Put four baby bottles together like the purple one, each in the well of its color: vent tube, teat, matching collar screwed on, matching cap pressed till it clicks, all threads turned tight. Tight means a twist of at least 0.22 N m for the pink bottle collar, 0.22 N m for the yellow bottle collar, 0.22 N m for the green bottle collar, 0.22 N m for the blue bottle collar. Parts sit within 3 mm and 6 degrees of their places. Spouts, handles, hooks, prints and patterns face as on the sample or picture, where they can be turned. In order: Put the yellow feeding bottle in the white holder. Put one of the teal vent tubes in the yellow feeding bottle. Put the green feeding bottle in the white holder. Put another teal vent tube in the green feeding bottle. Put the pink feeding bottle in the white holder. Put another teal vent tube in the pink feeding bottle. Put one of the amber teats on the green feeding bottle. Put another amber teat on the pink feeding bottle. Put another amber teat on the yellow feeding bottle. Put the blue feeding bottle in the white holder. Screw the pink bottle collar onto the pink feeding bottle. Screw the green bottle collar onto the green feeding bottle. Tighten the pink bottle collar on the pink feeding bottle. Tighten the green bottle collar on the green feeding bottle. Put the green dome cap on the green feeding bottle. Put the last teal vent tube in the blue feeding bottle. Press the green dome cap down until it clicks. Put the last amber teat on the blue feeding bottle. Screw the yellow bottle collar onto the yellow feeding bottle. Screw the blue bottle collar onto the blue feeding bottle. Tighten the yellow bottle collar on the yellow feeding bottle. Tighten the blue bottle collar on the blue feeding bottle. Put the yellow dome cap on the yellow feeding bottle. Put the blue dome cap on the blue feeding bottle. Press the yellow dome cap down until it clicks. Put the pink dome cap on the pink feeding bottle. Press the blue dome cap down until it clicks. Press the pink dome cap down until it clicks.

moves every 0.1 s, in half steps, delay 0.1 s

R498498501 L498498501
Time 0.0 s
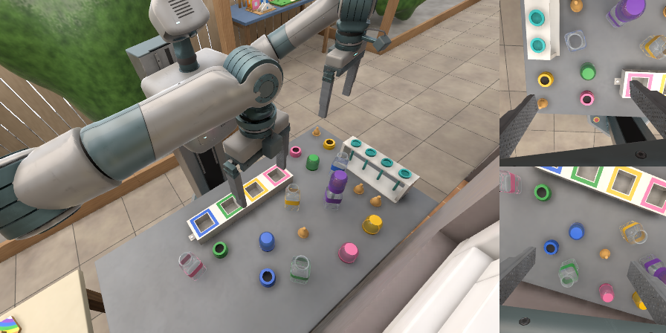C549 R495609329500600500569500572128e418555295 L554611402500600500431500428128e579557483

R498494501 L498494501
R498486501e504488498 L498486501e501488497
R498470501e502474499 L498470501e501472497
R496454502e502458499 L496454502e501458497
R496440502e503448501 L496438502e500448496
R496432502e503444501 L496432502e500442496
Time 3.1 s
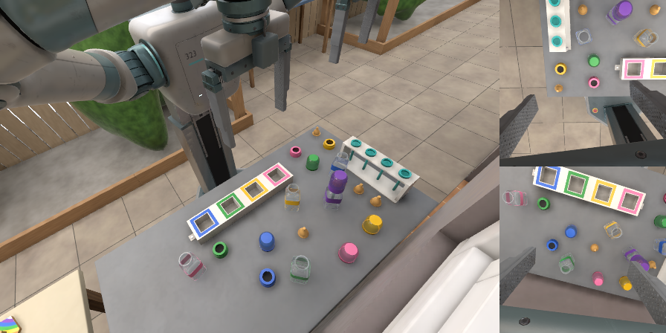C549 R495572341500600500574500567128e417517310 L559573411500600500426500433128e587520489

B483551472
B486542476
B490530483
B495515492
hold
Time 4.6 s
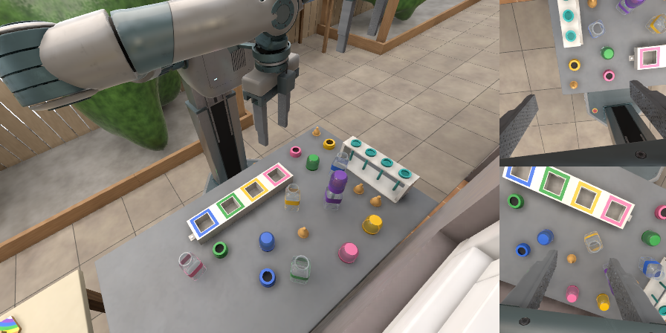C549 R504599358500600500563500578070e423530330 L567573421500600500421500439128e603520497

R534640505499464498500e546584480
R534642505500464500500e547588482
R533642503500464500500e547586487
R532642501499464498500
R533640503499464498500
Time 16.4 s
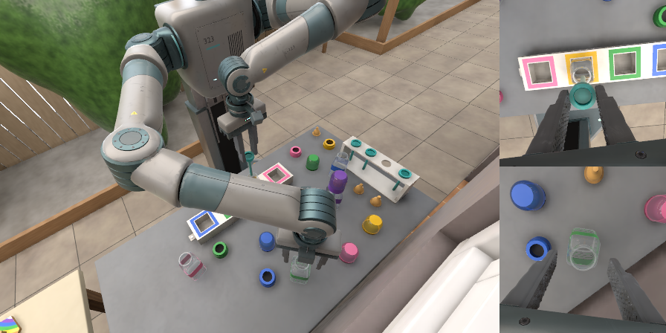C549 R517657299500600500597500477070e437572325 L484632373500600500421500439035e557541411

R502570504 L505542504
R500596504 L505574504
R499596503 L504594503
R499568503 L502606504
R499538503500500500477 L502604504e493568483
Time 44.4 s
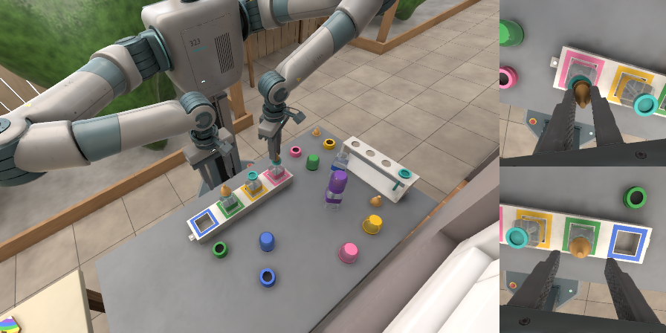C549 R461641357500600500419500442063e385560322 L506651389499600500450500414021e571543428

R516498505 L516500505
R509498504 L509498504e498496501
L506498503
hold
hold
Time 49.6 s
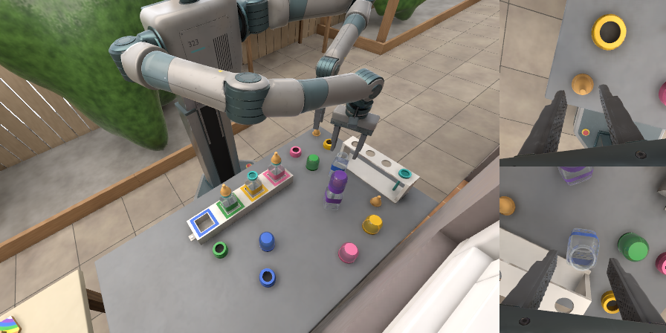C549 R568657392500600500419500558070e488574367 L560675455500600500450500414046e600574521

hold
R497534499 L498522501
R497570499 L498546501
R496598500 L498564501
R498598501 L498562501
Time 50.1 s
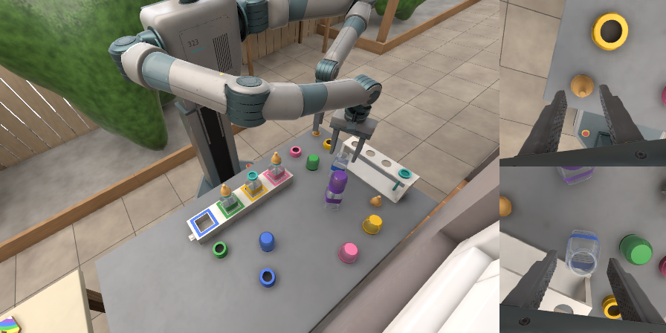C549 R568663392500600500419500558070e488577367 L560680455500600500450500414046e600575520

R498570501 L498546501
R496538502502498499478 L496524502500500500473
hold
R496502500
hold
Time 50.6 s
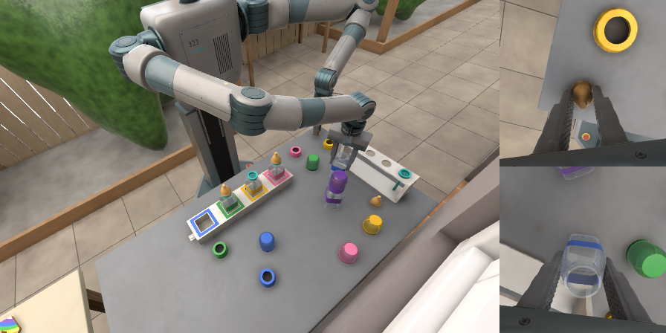C549 R569674392500600500418500558051e489585369 L560687455500600500450500414025e600579518

R496498500 L497498499
R489488497500498500496 L493488495
R478476489499496498500 L485476485
R453456475500488500500 L466454466499498498497
R427442459500480500500 L448438448e510478427
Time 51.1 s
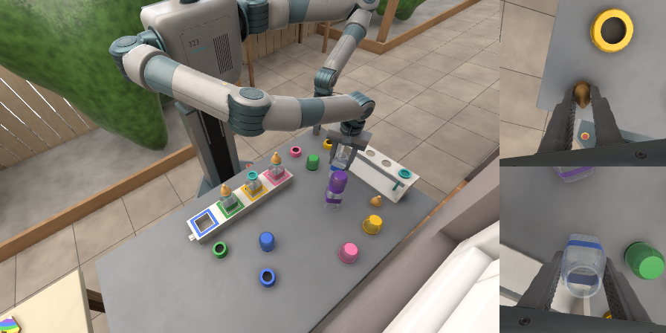C549 R567673391500600500418500557051e488584367 L559685454500600500450500414021e601579517

R402434445500472500500 L430426430e510474398
R384432437500468500500 L422422419e506468373
R376434434501466502500 L417420415
R372434436501464502500 L416420413
R371432439501464502500 L415420414
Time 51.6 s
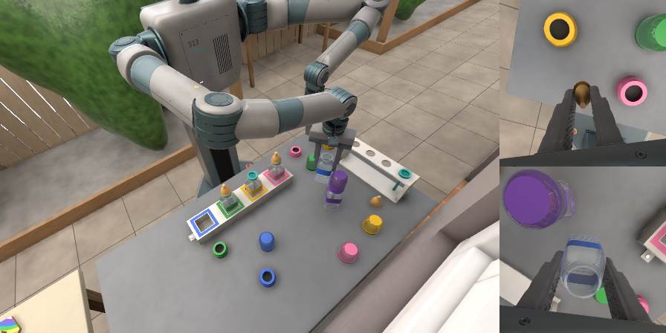C549 R548661380501600500408501540051e473574349 L546671439501600500450500413020e602574497

R370432441501464502500 L415420414
R368432442501464502500e382448429 L413422415e468452361
R367434443501464502500e382450437 L414420412
R367434443501464502500 L414420412
R366436446501464502500 L414420412
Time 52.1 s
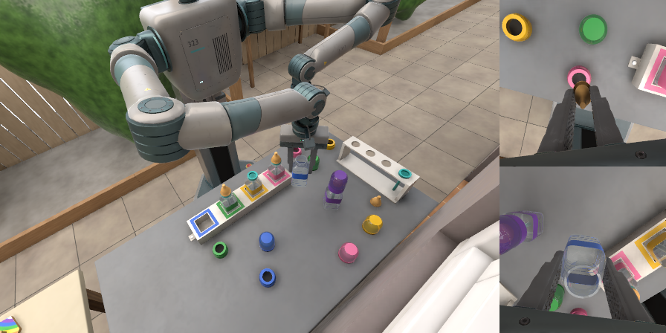C549 R523648368501600500401501516051e450564333 L530656422501600500450500413020e598566470

R367434448501464502500 L413422410
R366434450499464503500 L411424411
R365434453499464503500 L410434409e432458391
R364434456500464500500 L409446408e424462393
R362436457500464500500 L405466403
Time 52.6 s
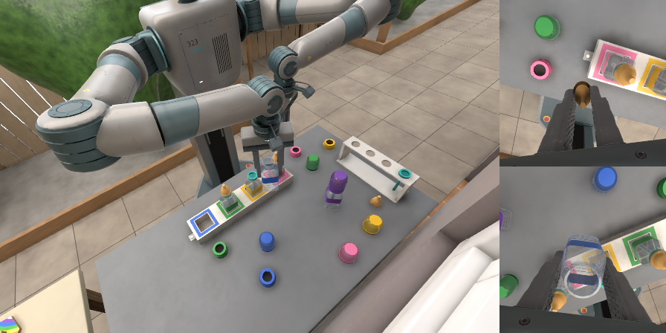C549 R497635357501600500400501492051e423556324 L513641404501600500450500413020e586555446

R362440459501464502500e348474493 L404486401
R360452460501462502500 L404506401
R358464461499462503500 L407526404
R359482463501462502500 L415546411
R365500466499464503500 L423560421
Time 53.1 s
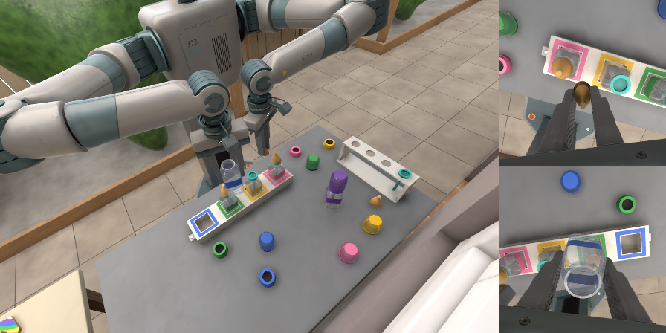C549 R470626348501600500406501467051e392552322 L495641384501600501450501413021e569554425

R382536473501470502500 L440558437
R402570481498474501500e396548520 L456546455
R423602486498480501500e421558516 L475528474
R436622490498484501500e438562514
R444632493500486500500e451566514
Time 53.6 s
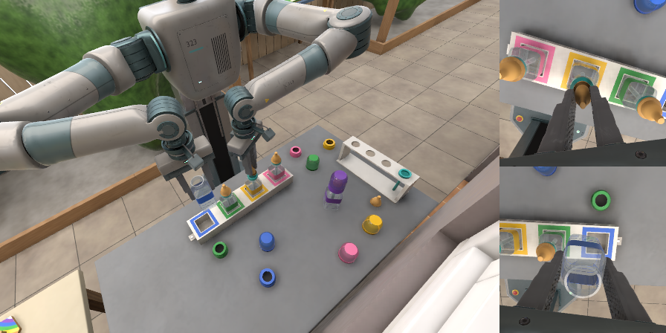C549 R449637343500600500414500449051e367559326 L484650373501600500450501413021e557562413

R449630493500486500500e457562513 L501500502e500500500
R457608495500488500500 Le500496500
R467580497
R479546499
R491522500
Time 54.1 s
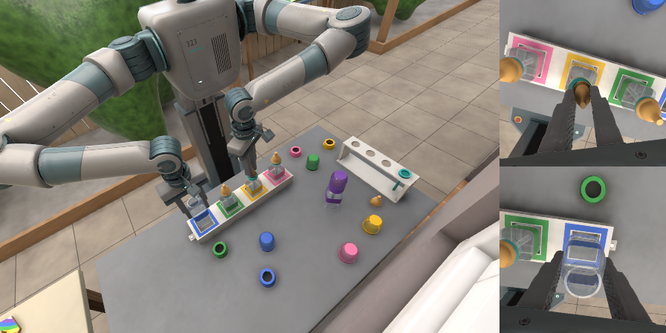C549 R440659341500600501418500443051e359570328 L484650372501600500450500413021e556562413

hold
hold
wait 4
R503496505 L503498505
R505496506
hold
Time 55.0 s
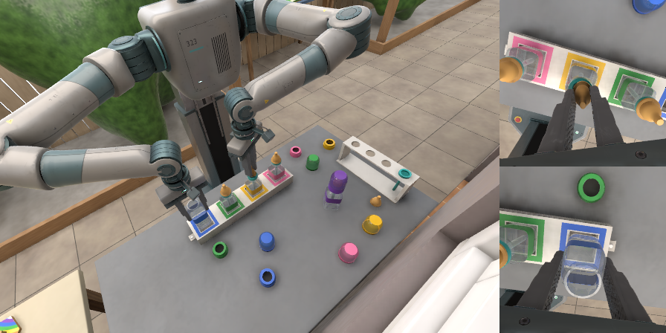C549 R439661341500600500418500443051e358571329 L484651373501600500450500413021e556562413

hold
hold
hold
R499510503500498500500 L502508504
R499524503 L502518504501500502500
R499542503 L502522504
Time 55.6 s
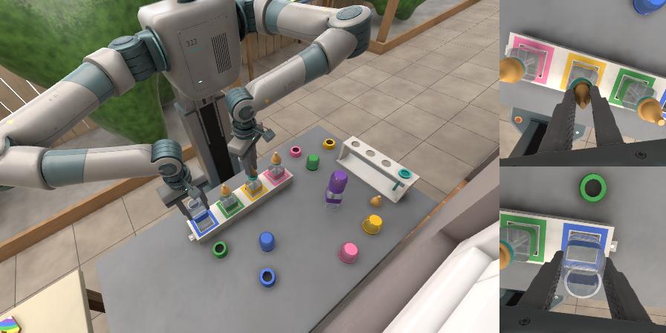C549 R440661341500600500418500443051e359572328 L485651373501600500450500413021e557562413

R499552503 L502520504
R500554504
R500546504 L500506504500500500525
R500532504
R499518503498500501515 L500498504
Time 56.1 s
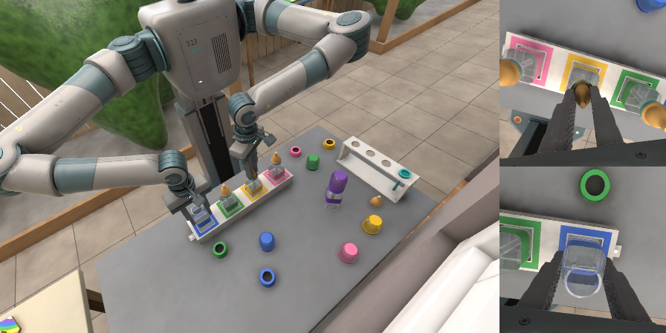C549 R440670341500600500419500442051e360576328 L485654373500600500450500413032e557565413

L500482504
R501498502500498500500 L500462509
R503480501500494500500 L503434519
R504458498500486500500 L504416534500498500500
R506426495499470498500e494462501 L510426562500496500500
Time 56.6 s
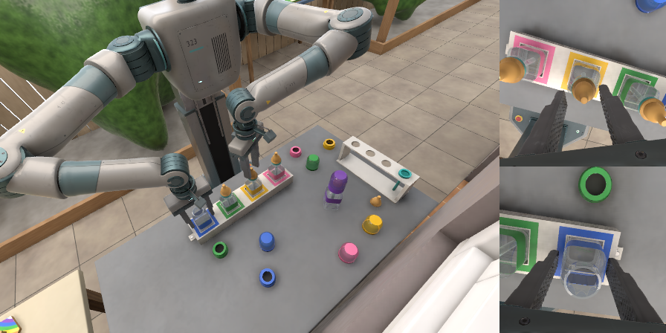C549 R440672341500600500419500441066e361577328 L485650374500600500450500413046e557562414

R510404488500450500500e496450500 L516452591500492500522e536458535
R515406481500426500500e504450498 L526492615500490500500
R520426474500408500500e512460496 L538524625500490500500
R523452470500394500500 L549552625500488500500
R524472467500386500500 L557570619502488499500
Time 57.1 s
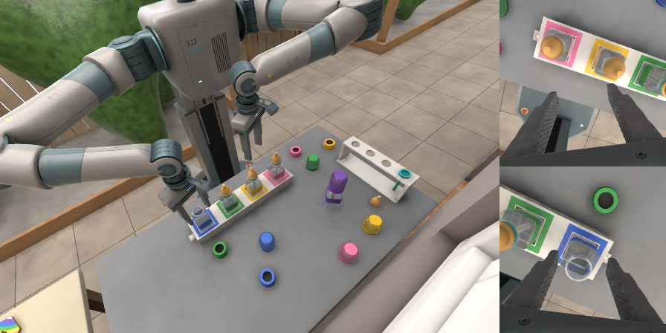C549 R442657338500600500445500417066e360569328 L488642390500600499455500411068e565555421

R524484467500382500500 L566580610503488501500
R524490465498380501500e528488490 L573584602503490501500
R523494466498380501500 L582586593500490500500
R525498466500380500500 L592588585500490500500
R525506466500380500500 L600588574500488500500
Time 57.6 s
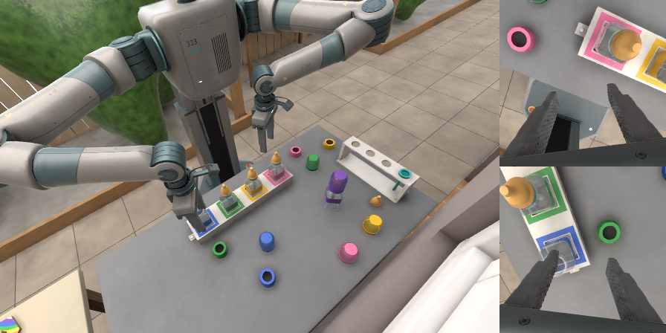C549 R446654331500600500520500402066e364566326 L502658411500600500461500408068e579566434

R525518466500382500500 L608586565502488499500e572550621
R524546467499386498500e535516489 L612582555502490499500e564540622
R522576468499390498500e540526486 L612576546500490500500e554530621
R520606469499398498500 L594560534
R517622473497406499500 L574544525499494498500
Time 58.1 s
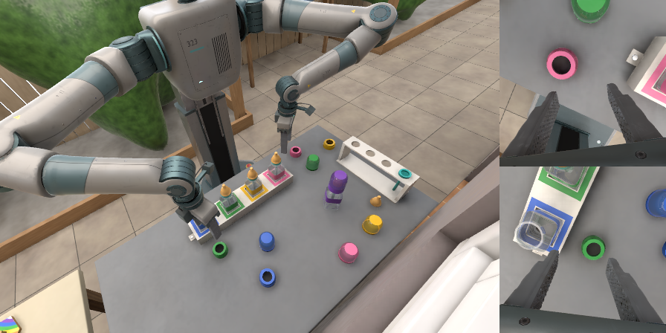C549 R451660324500600501584500446066e370568325 L522675423499600500468500405068e593576458

R514612479497424499500 L544526515
R508588485497442499500
R504552491
R503526496500482500500
hold
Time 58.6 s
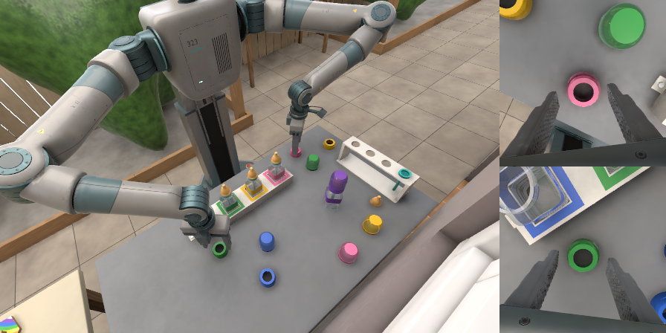C549 R454680320500600500600500493066e376577323 L532681426500600500471500404068e597578468

R501500502500498500500
R499498503
hold
R499498503
hold
L498498501
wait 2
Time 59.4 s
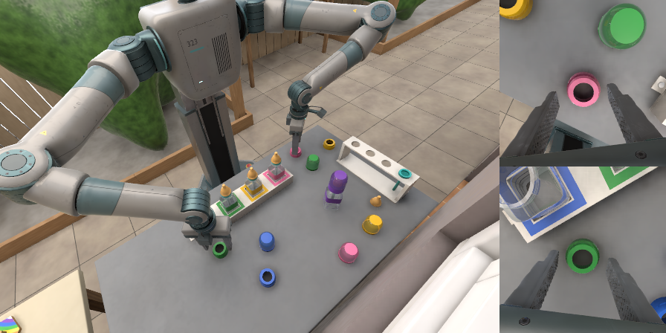C549 R454681320500600500600500495066e377577323 L532681426500600500471500404068e597578468

R499530503 L498532501
R498556501 L498558501
R498558501 L498560501
R500536500500500500480 L500538500500500500479
hold
L499504503
